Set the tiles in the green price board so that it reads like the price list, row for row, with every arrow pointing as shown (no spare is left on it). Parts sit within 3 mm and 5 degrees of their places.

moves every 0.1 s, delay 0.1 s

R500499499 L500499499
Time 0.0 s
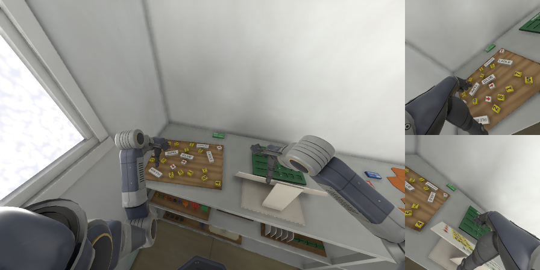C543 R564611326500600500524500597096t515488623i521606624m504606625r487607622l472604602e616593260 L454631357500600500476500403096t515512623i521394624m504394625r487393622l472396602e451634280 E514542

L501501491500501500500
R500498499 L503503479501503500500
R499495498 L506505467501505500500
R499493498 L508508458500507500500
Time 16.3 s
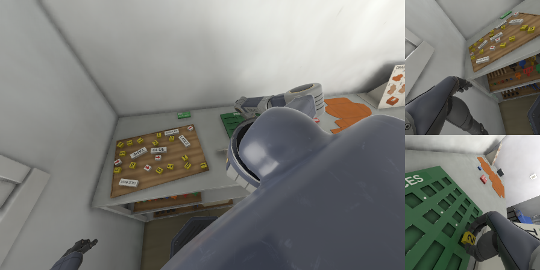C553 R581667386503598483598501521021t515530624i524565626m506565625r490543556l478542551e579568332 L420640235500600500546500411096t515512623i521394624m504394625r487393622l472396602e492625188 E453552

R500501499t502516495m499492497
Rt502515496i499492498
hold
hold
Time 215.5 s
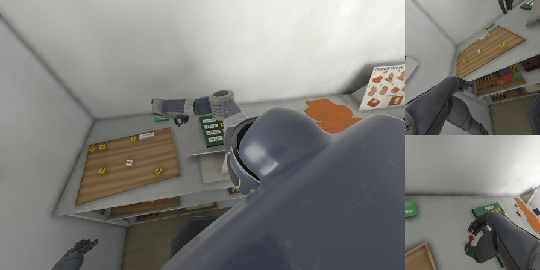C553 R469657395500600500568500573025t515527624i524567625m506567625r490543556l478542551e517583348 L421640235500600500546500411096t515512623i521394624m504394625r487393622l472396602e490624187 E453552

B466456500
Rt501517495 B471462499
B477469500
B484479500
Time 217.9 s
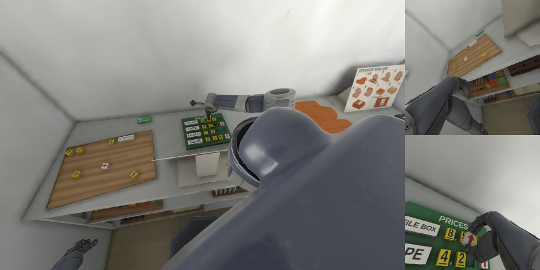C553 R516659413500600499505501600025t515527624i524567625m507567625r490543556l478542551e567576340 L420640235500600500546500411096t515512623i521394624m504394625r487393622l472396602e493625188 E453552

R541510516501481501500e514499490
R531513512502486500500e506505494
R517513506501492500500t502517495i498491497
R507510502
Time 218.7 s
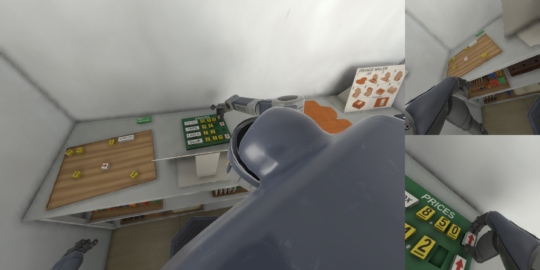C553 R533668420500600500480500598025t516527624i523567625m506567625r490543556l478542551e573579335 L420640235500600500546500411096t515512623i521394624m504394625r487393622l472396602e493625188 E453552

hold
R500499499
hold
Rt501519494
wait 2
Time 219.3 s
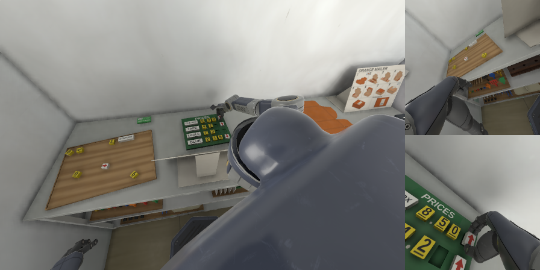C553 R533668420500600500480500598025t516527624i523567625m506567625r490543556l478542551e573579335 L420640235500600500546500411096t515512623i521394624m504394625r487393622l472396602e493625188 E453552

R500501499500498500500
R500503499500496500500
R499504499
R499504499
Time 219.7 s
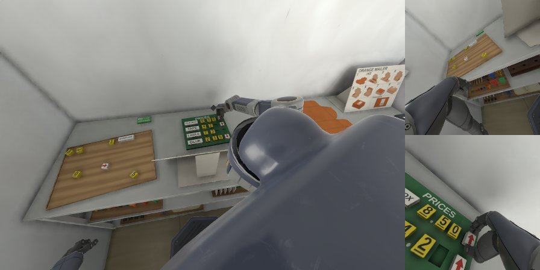C553 R533669420500600500477500597025t515527624i523567625m506567625r490543556l478542551e573580335 L420640235500600500546500411096t515512623i521394624m504394625r487393622l472396602e493625188 E453552

R500504498
R500503498
R500501499
hold
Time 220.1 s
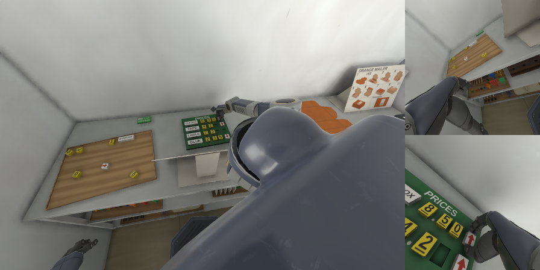C553 R533671420500600500476500597025t515527624i523567625m506567625r490543556l478542551e572582335 L420640235500600500546500411096t515512623i521394624m504394625r487393622l472396602e493625188 E453552

hold
Rt501514496i499493498m500494498
R500498499t500505499i500498499m500498499
Rt500499500i500501500m500501500
Rt500498500i500502500m500502500
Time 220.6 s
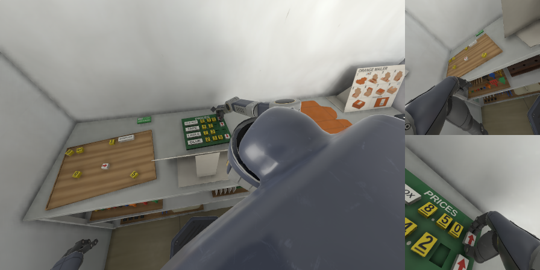C553 R533671420500600500476500597026t515527624i523567625m506567625r490543556l478542551e572582335 L420640235500600500546500411096t515512623i521394624m504394625r487393622l472396602e493625188 E453552

R500497498t500497500i500503500m500503500
R500494498t500496500i500504500m500504500
R500485498t500491500i500508500m500508500r500498504l501498502e505488500
R500476499m500507500r500499503l500499503e507482500
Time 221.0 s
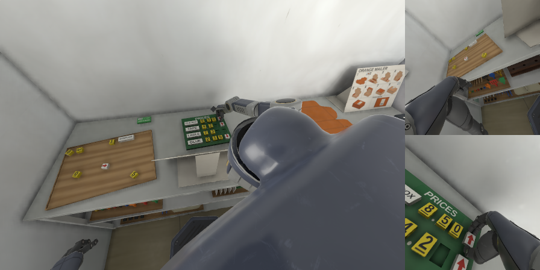C553 R533670420500600500476500597032t515523624i523571625m506571625r490543556l478542551e572581335 L420640235500600500546500411096t515512623i521394624m504394625r487393622l472396602e493625188 E453552

R501470499t500495500r500498507l501498505e509481498
R500471499l500499503e507483499
R500481499r500500504l501498503
Rr500500502l500499503
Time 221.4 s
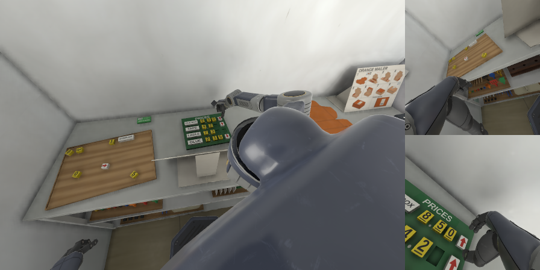C553 R533659420500600500476500597046t515516624i523577625m506577625r490541562l479540556e576573334 L420640235500600500546500411096t515512623i521394624m504394625r487393622l472396602e492625188 E453552

Rr500500502
hold
Rr500500502l500500501
B504506500
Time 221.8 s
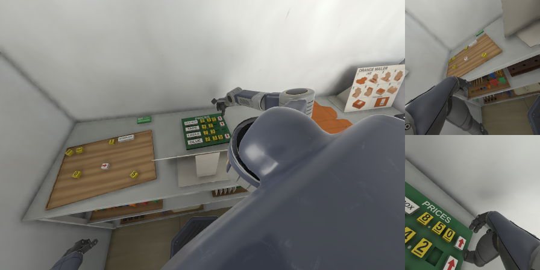C553 R533658420500600500476500597047t515516624i523577625m506577625r490541565l478539558e576572334 L420640235500600500546500411096t515512623i521394624m504394625r487393622l472396602e492625188 E453552

B512516500
B520527500
R494497498 B527535500
B532543501
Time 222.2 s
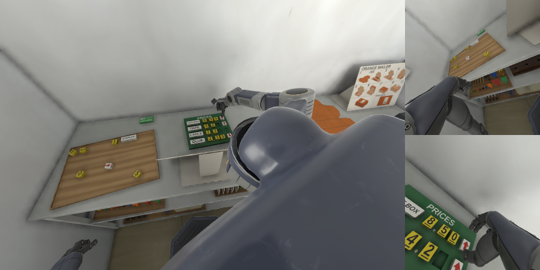C553 R532658420499600500476500597047t515516624i523577625m506577625r490541566l478539559e574572334 L419640235499600500546500411096t515512623i521394624m504394625r487393622l472396602e490625187 E453552

B536548501
B537549501
B536547500
B533544500
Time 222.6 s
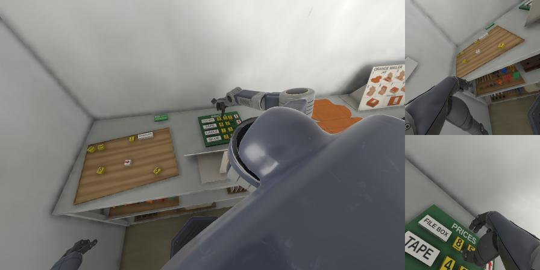C553 R533657420500600500476500597047t515516624i523577625m506577625r490541566l478539559e576572334 L420640235500600500546500411096t515512623i521394624m504394625r487393622l472396602e493625188 E453552

B528538501
B522530501
B515520500
B507509500
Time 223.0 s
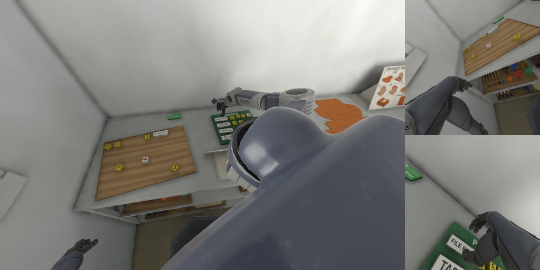C553 R534657420500600500476500597047t515516624i523577625m506577625r490541566l478539559e578572334 L421640235500600500546500411096t515512623i521394624m504394625r487393622l472396602e494625188 E453552

hold
hold
hold
hold
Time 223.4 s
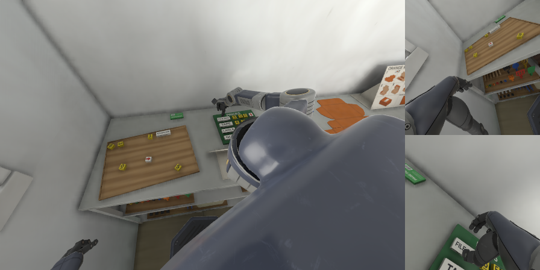C553 R533657420500600500476500597047t515516624i523577625m506577625r490541566l478539559e576572334 L421640235500600500546500411096t515512623i521394624m504394625r487393622l472396602e493625187 E453552

hold
hold
hold
hold
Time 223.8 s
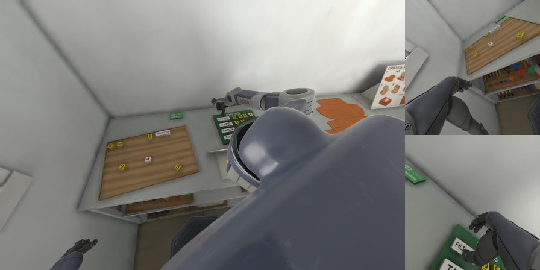C553 R533657420500600500476500597047t515516624i523577625m506577625r490541566l478539559e576572334 L420640235500600500546500411096t515512623i521394624m504394625r487393622l472396602e493625188 E453552

hold
R486496488500501499500t500502500i500498500m500498500
R470494477t500505500r500500499
R459494469501502498500t500502500r500499500
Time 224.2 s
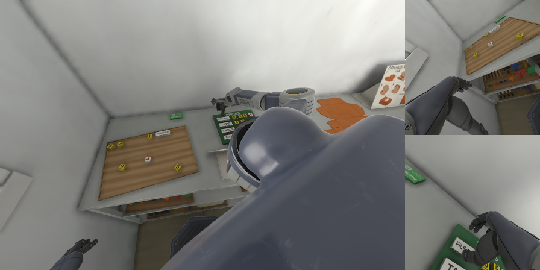C553 R531657418500600499477501597046t515516624i523577625m506577625r490541566l478539559e576571334 L420640235500600500546500411096t515512623i521394624m504394625r487393622l472396602e492625187 E453552

R454496464501503498500t500507499i500498500m500497499r500500499
R451498462501503498500t500499500i500500501m501500500r499500500e488507508
R450500462500503498500m500501500r499500500e484510510
R450500462500503498500e478512513
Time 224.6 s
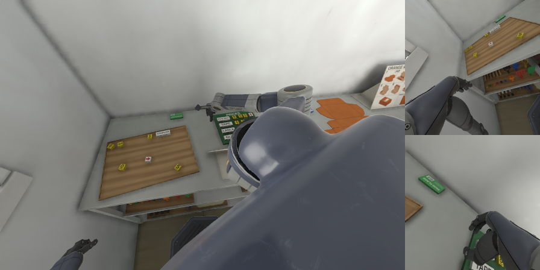C553 R512656404503600501480500598038t515521624i523575625m506574625r490540566l478539559e574571337 L420640235500600500546500411096t515512623i521394624m504394625r487393622l472396602e492625188 E453552

R451500463501503498500e473514514
R451501463501502497500r501500500e468514515
R451501462500502497500e461513516
R451502462500503498500e456513515
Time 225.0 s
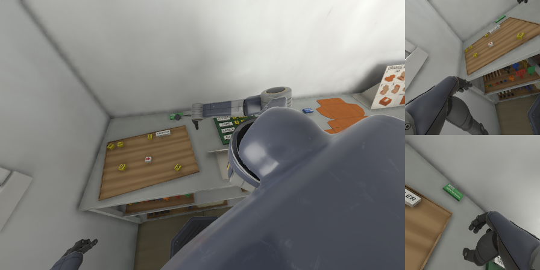C553 R490656388507600502484500599043t515518624i523576626m506576625r490540566l478539559e563576342 L420640235500600500546500411096t515512623i521394624m504394625r487393622l472396602e492625188 E453552

R450502462500503498500e452514512
R451502462500503498500e448516508
R451503462500502498500e445514505
R451504462500502497500e442512501
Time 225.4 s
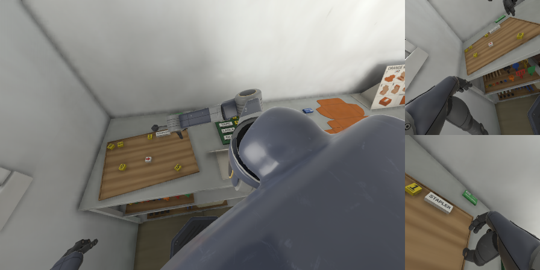C553 R469657372510599501489500599043t515518624i523576626m506576625r490540566l478539559e542583348 L421640235500600500546500411096t515512623i521394624m504394625r487393622l472396602e493625188 E453552

R451503463500503497500e440512495
R451504462500503498500e440511489
R452506462501502498500e440509484
R453507463501502498500e441508479
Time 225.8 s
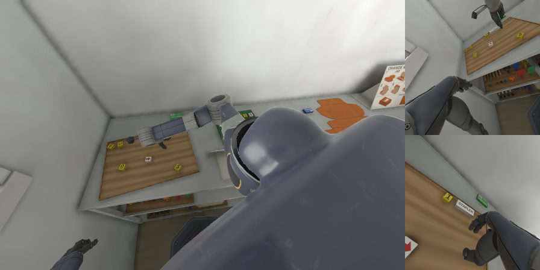C553 R447659356514599501493500600043t515518624i523576626m506576625r490540566l478539559e517588346 L421640235500600500546500411096t515512623i521394624m504394625r487393622l472396602e493625188 E453552

R455508465500502498500e445508474
R464510472500502499500e457504476
R476510481e471504481
R489507491500500500500
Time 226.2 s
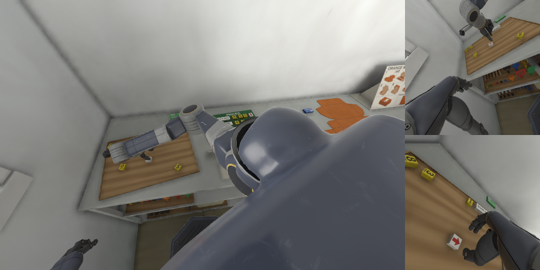C553 R429663342517598501496500600043t515518624i523576626m506576625r490540566l478539559e494591336 L421640235500600500546500411096t515512623i521394624m504394625r487393622l472396602e493625188 E453552

R497504497
hold
hold
hold
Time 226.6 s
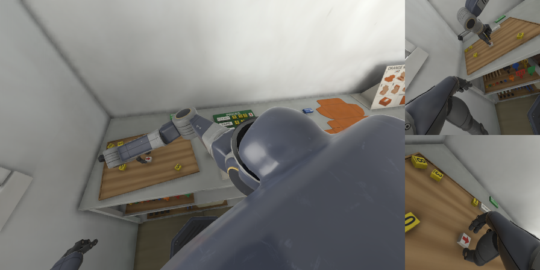C553 R425665340518598501496500600043t515518624i523576626m506576625r490540566l478539559e490592333 L421640235500600500546500411096t515512623i521394624m504394625r487393622l472396602e493625188 E453552

hold
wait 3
R502500500
hold
hold
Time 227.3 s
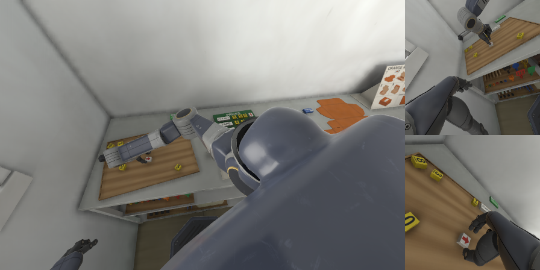C553 R426666340517598501496500600043t515518624i523576626m506576625r490540566l478539559e490592333 L421640235500600500546500411096t515512623i521394624m504394625r487393622l472396602e493625188 E453552

hold
R501505500
R502511500
R502512500
R501508500
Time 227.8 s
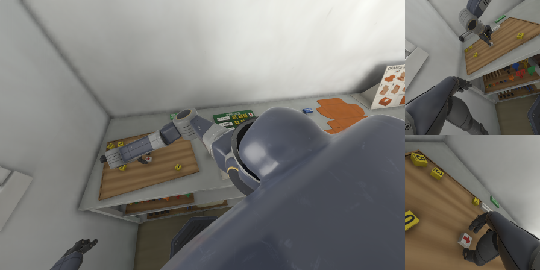C553 R426668340518598501496500600043t515518624i523576626m506576625r490540566l478539559e490593333 L421640235500600500546500411096t515512623i521394624m504394625r487393622l472396602e493625188 E453552

R500504499
hold
hold
hold
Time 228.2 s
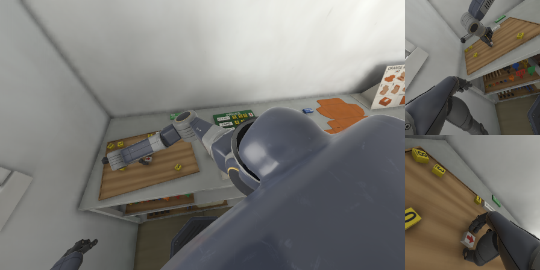C553 R426671340517598501496500600043t515518624i523576626m506576625r490540566l478539559e490594332 L421640235500600500546500411096t515512623i521394624m504394625r487393622l472396602e493625188 E453552

R502500500t500508500i500490499m500492500
R502501500t500512500i500488499m500489500
Ri500494499m500489500
Rt500504500i500495500m500495500
Rt500504498m500498499
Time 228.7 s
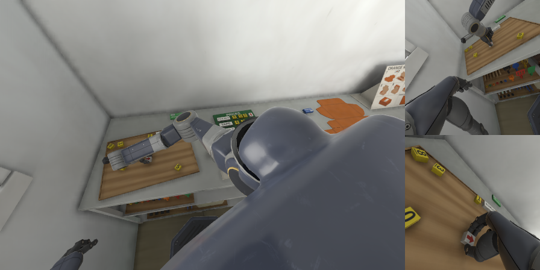C553 R426671340517598501496500600024t515527625i523567625m506566625r490540566l478539559e490594332 L421640235500600500546500411096t515512623i521394624m504394625r487393622l472396602e493625188 E453552

Rt502518494i499491498m500492497r500500498l501501498
R500496500t503531488i498486495m499486494r500500497
R500493500t504530488i498485495m499486494l501501497
R501487499i498484495m499485494r500500497
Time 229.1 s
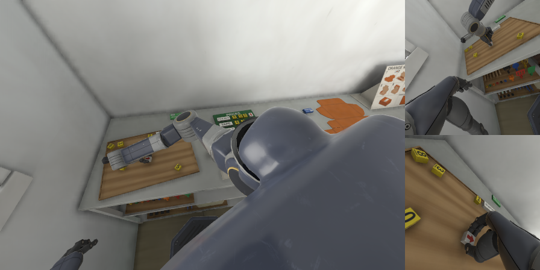C553 R426670341517598501496500600020t515530624i523565625m506565625r490540564l479540557e490594332 L421640235500600500546500411096t515512623i521394624m504394625r487393622l472396602e493625188 E453552

R504483500500501500500t503528489i498485495m500486494r500500497l500500498
R518482506500505500500t502526490m500487494l500500498e514492513
R535483513500508500500t502523492i499487495m500488495r500500497l500500498e527494519
R549487518500511500500t502520493i499488496m500490496l500501498e539498521
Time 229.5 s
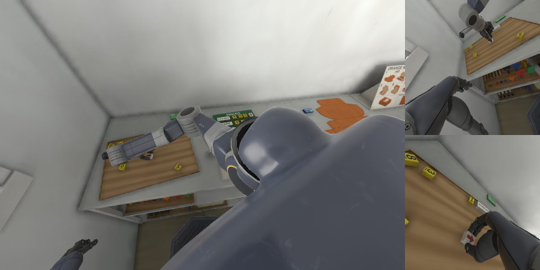C553 R432663342517598500501500600020t515530624i523565625m506565625r491540561l479540555e494592335 L421640235500600500546500411096t515512623i521394624m504394625r487393622l472396602e493625188 E453552

R556492521500513500500t502518494i499490497r500501497l500501498e546501519
R559495522500514500500t501518495m500491497l500501498e549502516
R560495522500514500500t501517495i498491498r499501498l500501498e550501512
R560496521500514499500m499492497e550499508
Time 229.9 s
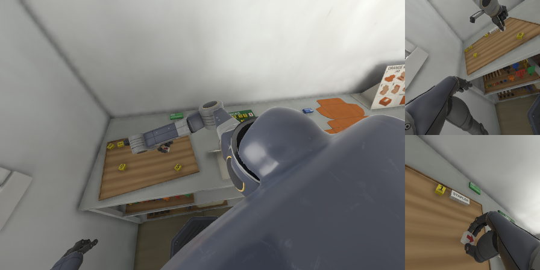C553 R455660351516599497520500598021t515529624i524565625m507565625r491541558l478541552e513591344 L421640235500600500546500411096t515512623i521394624m504394625r487393622l472396602e493625188 E453552

R559497521500514499500t502516495r499501499e549498504
R559498522500514499500i499492497e549498500
R559497522500515500500r500502499e549497497
R559498522500515500500e548495494
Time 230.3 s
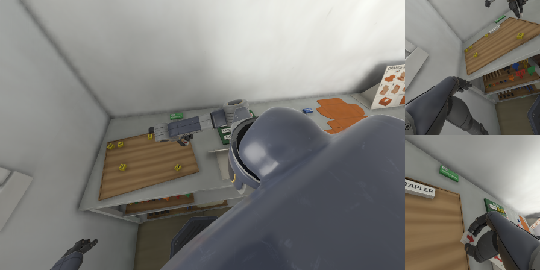C553 R481659361515599493540500591021t515529624i523565625m506565625r490542557l478542551e535591346 L421640235500600500546500411096t515512623i521394624m504394625r487393622l472396602e493625188 E453552

R559498521500514499500t501519494i499490497m500491496e546494491
R559498521500513499500t501521493i499488497m500490496e543493488
R558499521500514500500t501522493e540493486
R558500521500514500500t502522493e537492485
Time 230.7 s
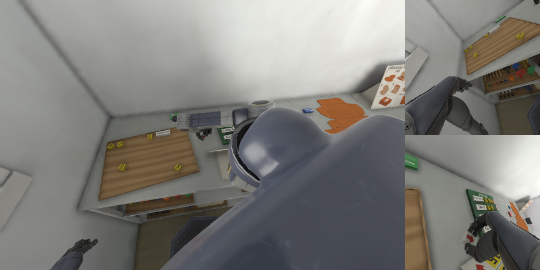C553 R507658370514599490559500581021t515529624i524565625m506565625r490543556l478542551e556589341 L421640235500600500546500411096t515512623i521394624m504394625r487393622l472396602e493625188 E453552

R559500522500514499500t502521493e533492484
R559499522500514499500t502520494i499490497e529494483
R559499521500514500500t502519494m500491497e526493484
R559500521501514500500t502518495e522492486
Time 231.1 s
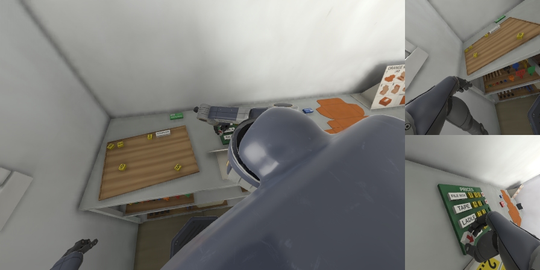C553 R532659380511598486575501566021t515529624i524564625m506565625r490543556l478542551e571586334 L420640235500600500546500411096t515512623i521394624m504394625r487393622l472396602e492625188 E453552

R559501521501514499500t502517495i498491497m500492497
R558501521500514499500t502516495m499492497
R558501521500514500500i498492497e509498492
R558502521501514500500m499493497e505497496
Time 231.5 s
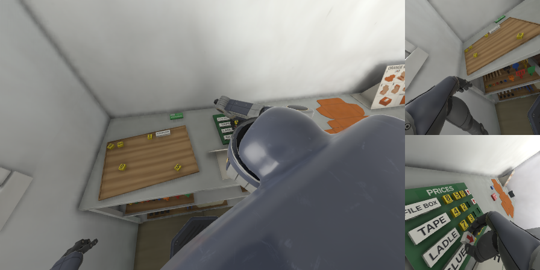C553 R558660390508598484587500549021t515529624i523564625m506565625r490543556l478542551e578584329 L420640235500600500546500411096t515512623i521394624m504394625r487393622l472396602e492625188 E453552

R559503521501514500500t502517495i499491497m500492497e500498501
R558504521501513500500t502519494i499490497m500491496e495501505
R555505520501513499500t502521493i499489497m500490496e489503508
R545508515500511499500e484504511
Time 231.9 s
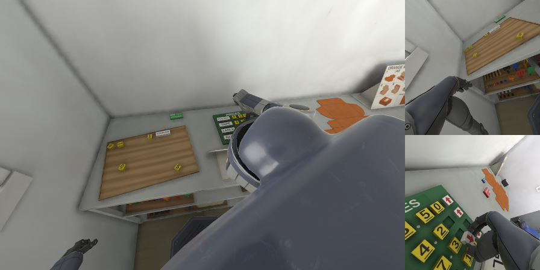C553 R584662399505599483596501529021t515529624i523565625m506565625r490543556l478542551e579583329 L420640235500600500546500411096t515512623i521394624m504394625r487393622l472396602e492625188 E453552

R533510511500508499500
R517510506
R504509501
R499506499501500500500
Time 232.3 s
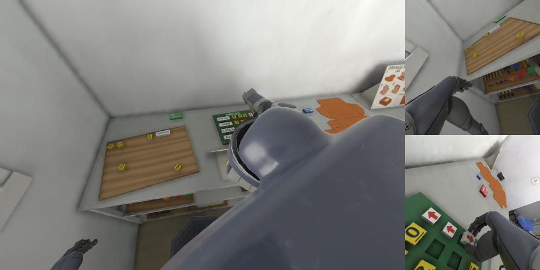C553 R596666403503598483598500520021t515529624i524564625m507565625r490543556l478542551e572585333 L420640235500600500546500411096t515512623i521394624m504394625r487393622l472396602e492625188 E453552

R499503499t502520494m499491497
hold
hold
Rt502518494i499490497
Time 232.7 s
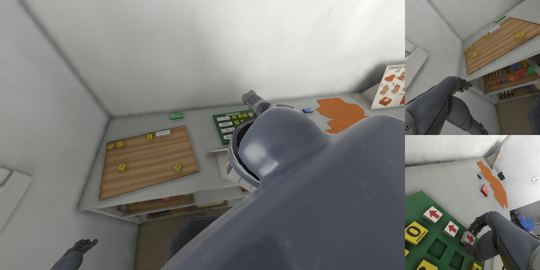C553 R596668404503599483598500520021t515529624i524565625m506565625r490543556l478542551e571587334 L420640235500600500546500411096t515512623i521394624m504394625r487393622l472396602e492625188 E453552

hold
Rt501517495i499491497m500492497
hold
hold
hold
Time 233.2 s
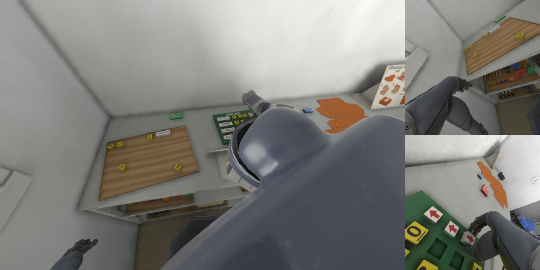C553 R596668404503599483598500520021t515529624i524564625m506565625r490543556l478542551e571587334 L420640235500600500546500411096t515512623i521394624m504394625r487393622l472396602e492625188 E453552

hold
R499499498
hold
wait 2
R500501497500501500500
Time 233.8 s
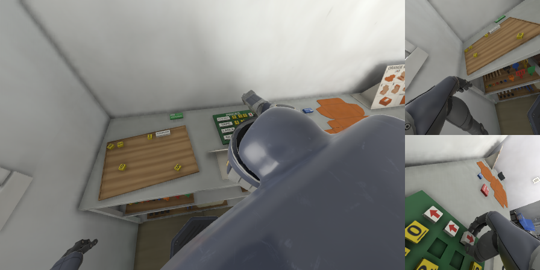C553 R595668403503599483598500520021t515529624i524564625m507565625r490543556l478542551e571587333 L420640235500600500546500411096t515512623i521394624m504394625r487393622l472396602e492625188 E453552

R499503496
R499504496500501500500
R500504497
R500504499
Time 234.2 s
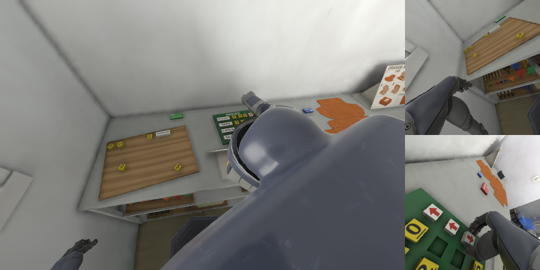C553 R595670402503598483598500518021t515529624i524564625m507565625r490543556l478542551e571587333 L420640235500600500546500411096t515512623i521394624m504394625r487393622l472396602e492625188 E453552

R499503499
R499502498t502518495
hold
hold
hold
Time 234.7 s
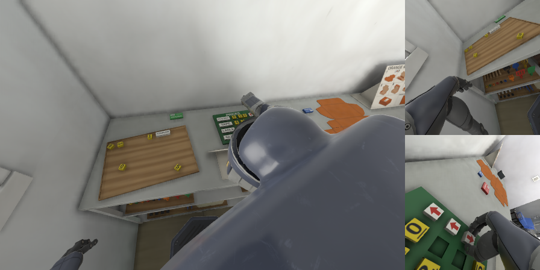C553 R595671403503599483598500518021t515529624i524564625m507565625r490543556l478542551e570588334 L420640235500600500546500411096t515512623i521394624m504394625r487393622l472396602e492625188 E453552

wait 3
R500500499t501509498i499495499m500496499
R500499499t500501500i500500501m500499500
Rt500499500i500502500m500502500
Rt500498500i500503500m500503500
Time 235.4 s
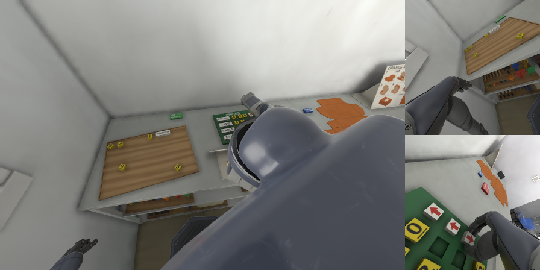C553 R595671403503599483598500518023t515527625i524565625m507565625r490543556l478542551e570588334 L420640235500600500546500411096t515512623i521394624m504394625r487393622l472396602e492625188 E453552

R500498498t500497500i500504500m500504500
R500494498t500492500i500509500m500507500r500499502l500499501
R501482499t500490500i500512500m500510500r500500504l501497503
R500469499i500508500r500499504l500498505
